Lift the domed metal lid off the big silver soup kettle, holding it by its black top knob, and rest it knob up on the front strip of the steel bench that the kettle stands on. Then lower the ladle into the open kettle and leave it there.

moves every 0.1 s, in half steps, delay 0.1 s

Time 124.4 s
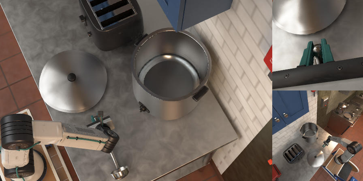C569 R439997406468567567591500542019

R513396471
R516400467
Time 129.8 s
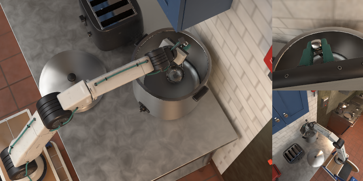C569 R541932466555561558573499432019

R534508536
R534510536
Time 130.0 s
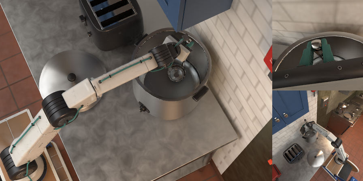C569 R544933470554561558573499432020

R534510534
R532510532
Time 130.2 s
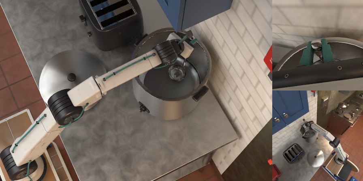C569 R548934474555561558573499432020

R528510529
R515508517
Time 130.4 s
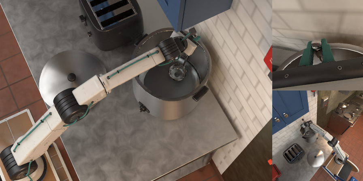C569 R552935477555561558573499432020

hold
hold
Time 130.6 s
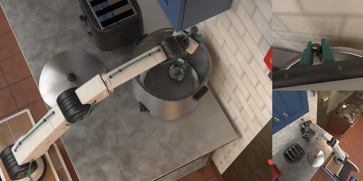C569 R553936478555561558573499432020

R500502500500500500518
hold
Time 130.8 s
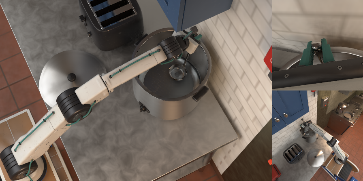C569 R553936478555561558573499432020

hold
hold
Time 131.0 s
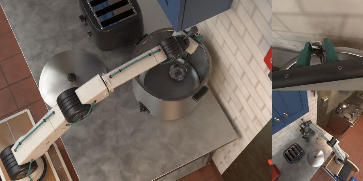C569 R553936478555561558573499432038

R498496498
R489488491
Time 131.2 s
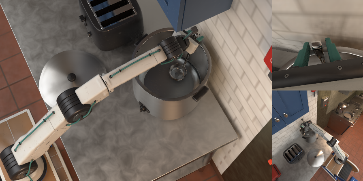C569 R553936478555561558573499432038

R481478481
R472466471
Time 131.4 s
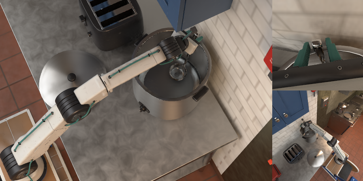C569 R551934477555561558573499432038

R466458464
R460444458
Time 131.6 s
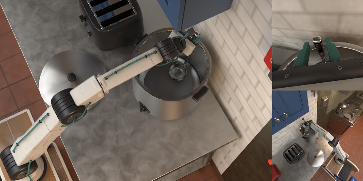C569 R548930474555560558573499432038

R460438456
R462438460
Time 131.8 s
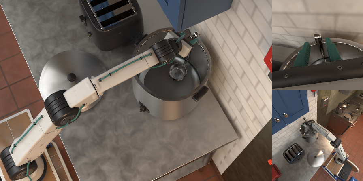C569 R544924469555560558573499432038

R466442466500500500540
R473454473500500500540
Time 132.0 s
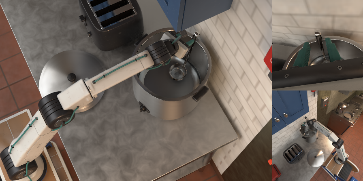C569 R540917465555560558573499432038

R483468481500500500540
R491486490498500502540
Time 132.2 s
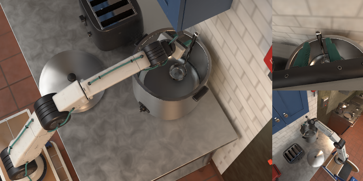C569 R537913462555560558573499432038

R498496498500500500540
R500500500500500500540
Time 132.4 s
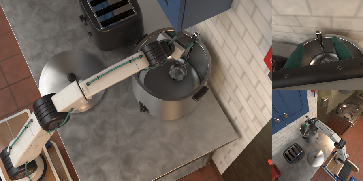C569 R536911461555561558573499432078

R500498500500500500532
R500500500
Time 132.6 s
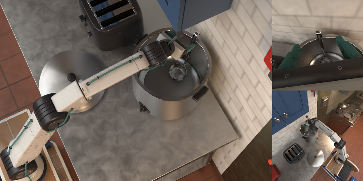C569 R536911461555561558573499432101

hold
hold
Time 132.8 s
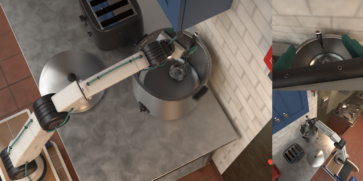C569 R536912461555560558573499432110

hold
hold
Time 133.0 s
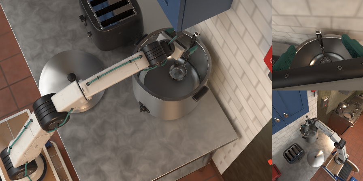C569 R536912461555560558573499432110

hold
hold
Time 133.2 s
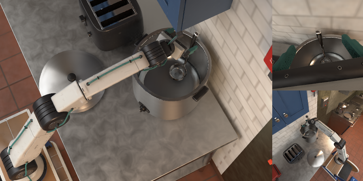C569 R536912461555560558573499432110

hold
hold
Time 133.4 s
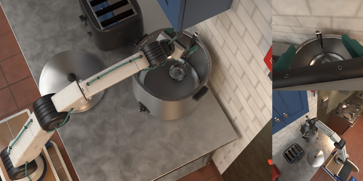C569 R536912461555560558573499432110

hold
hold
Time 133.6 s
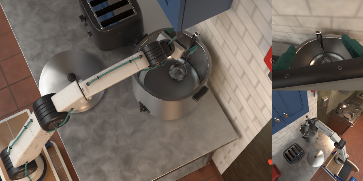C569 R536912461555560558573499432110

hold
hold
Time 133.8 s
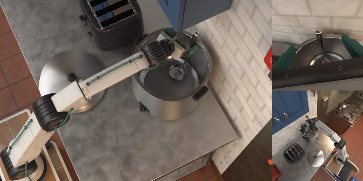C569 R536912461555560558573499432110

hold
hold
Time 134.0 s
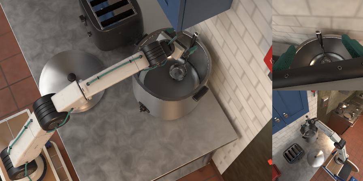C569 R536912461555560558573499432110

hold
hold
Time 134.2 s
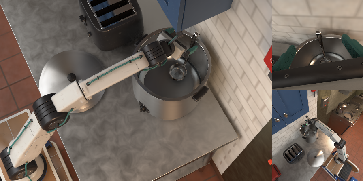C569 R536912461555560558573499432110

done
